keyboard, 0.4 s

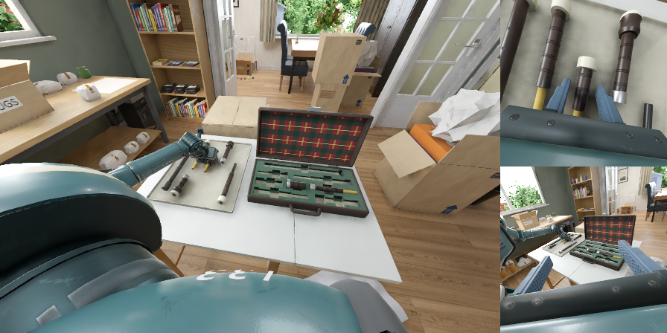R 410 199 -13, -49 7 87, 87 -6 49, 110. L -184 517 606, 9 83 56, 98 1 -18, 43. Base. Head 30 43. Camera 540, 0 68 73, 100 0 0

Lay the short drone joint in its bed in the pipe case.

L> l1 x29
